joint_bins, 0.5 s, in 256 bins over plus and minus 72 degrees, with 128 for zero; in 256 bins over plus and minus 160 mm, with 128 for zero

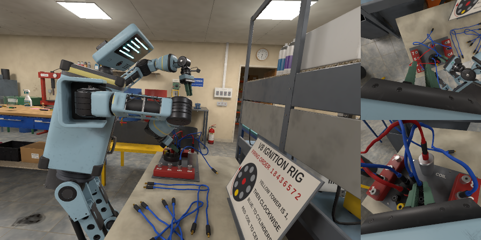R joints 103 17 -117 123 26 -78 109, 429 -9 111, 70 19 -69, 27 -96 0, 13. L joints 149 23 -121 75 -46 77 172, 538 127 441, 17 -21 -96, -77 -64 0, 21. Torso joints 492. Base. Camera 169 -977 455, 27 95 -16, 96 -27 5

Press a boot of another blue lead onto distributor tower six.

129 129 129 130 130 126 128 0 128 128 128 129 128 128 128 49 128 128 128 128
